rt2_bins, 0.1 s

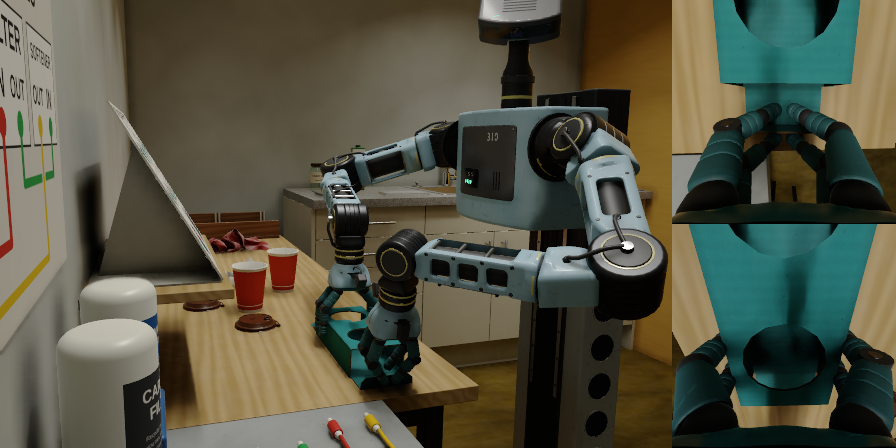R 387 -62 35, 1 0 -100, 100 -2 1, 99, tips 18 -56 131, 19 59 131, -19 59 131, -19 -57 131. L 393 163 29, -1 -28 -96, -100 2 0, 4, tips 18 10 131, 19 -10 131, -19 -10 131, -19 10 131. Base. Camera 751 1012 415, -30 -94 -15, -95 30 1

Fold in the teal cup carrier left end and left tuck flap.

0 128 128 128 128 128 128 64 128 128 128 128 128 128 128 128 128 128 128 128 129 136 127 114 127 128 246 128 128 128 128 128 128 128 128 128 128 128 128 128 128 128
